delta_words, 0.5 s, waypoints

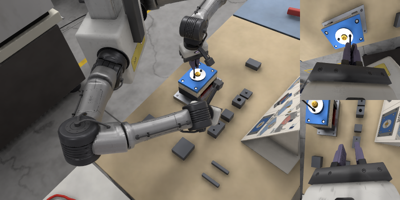R 90 788 517, 30 76 58, 89 0 -46, 26. L 57 775 732, 0 100 0, -95 0 -30, 4. Base. Camera 967, -12 80 59, 99 15 0

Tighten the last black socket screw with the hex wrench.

R right 0 L up 2 ccw 50 close 4 B500500500
